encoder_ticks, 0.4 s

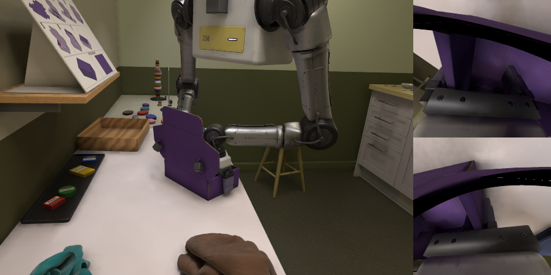R joints -25 30 -44 120 1 -83 46, 121 -160 26, 0 -3 -100, 10 -99 3, 11. L joints -27 7 -48 109 -21 -93 53, 98 36 22, -1 15 -99, 10 -98 -15, 89. Torso joints 491. Base. Camera 703 710 507, -60 -73 -33, -78 62 4
1767,2389,1546,3414,2058,1102,2569,11,1742,2122,1500,3287,1809,992,2654,89,491,0,0,2048

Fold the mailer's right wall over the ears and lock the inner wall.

1770,2384,1545,3385,2053,1122,2569,10,1746,2119,1499,3273,1800,989,2658,90,490,0,0,2048
